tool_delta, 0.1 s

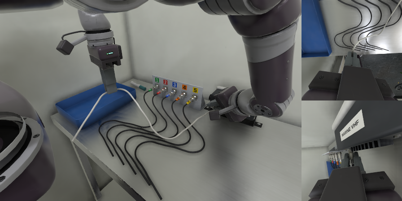R 205 316 480, -21 57 79, 49 76 -42, 17. L -129 191 417, 0 100 0, 58 0 -82, 4. Base. Camera 373, -3 50 87, 100 6 0

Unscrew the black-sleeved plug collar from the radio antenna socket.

R498498501463499480483 L500500500500500500496 B500500500
